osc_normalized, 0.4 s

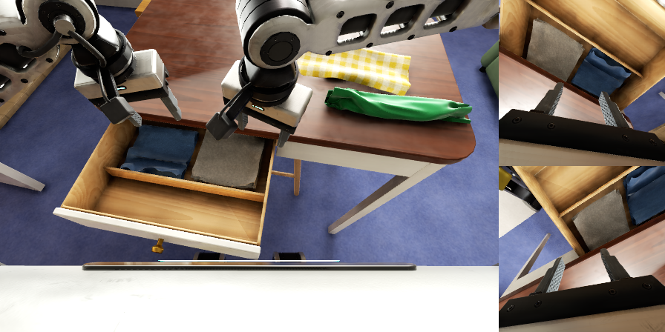R 349 -23 858, 16 -1 -99, 45 89 6, 66. L 383 173 858, 14 -8 -99, -11 99 -10, 66. Base. Head 0 62. Camera 104 0 1185, 47 0 -88, 0 -100 0

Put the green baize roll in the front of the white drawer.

[0.090, -0.489, 0.101, 0.086, 0.048, -0.426, -0.20, 0.108, -0.396, 0.095, -0.112, 0.119, 0.418, -0.20, 0.000, 0.000, 0.000, 0.000, 0.000]
